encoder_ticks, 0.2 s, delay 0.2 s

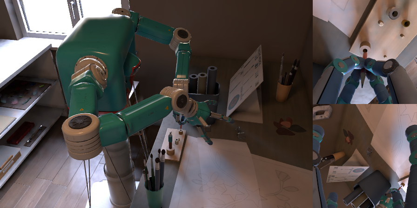R joints 31 92 -28 127 79 -45 -109, 458 -326 371, 61 36 -70, -78 43 -46, 126, tips 0 -73 123, 72 0 123, 0 73 123, -72 0 123. L joints 71 17 -93 92 -111 71 -20, 349 15 89, 1 1 -100, -41 -91 -2, 2, tips 0 6 123, 8 0 123, 0 -9 123, -8 0 123. Torso joints 545. Base. Camera 352 -1133 1031, -9 81 -59, 100 8 -4
2401,3096,1726,3496,2950,1539,806,126,0,-73,123,72,0,123,0,73,123,-72,0,123,2859,2245,985,3099,786,2859,1815,2,0,6,123,8,0,123,0,-9,123,-8,0,123,545,0,0,2048

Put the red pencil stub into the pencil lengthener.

2400,3096,1726,3496,2950,1540,805,126,0,-73,123,72,0,123,0,73,124,-72,0,123,2923,2242,1037,3155,845,2921,1855,0,0,-2,118,-5,0,116,0,4,116,5,0,116,545,0,0,2048
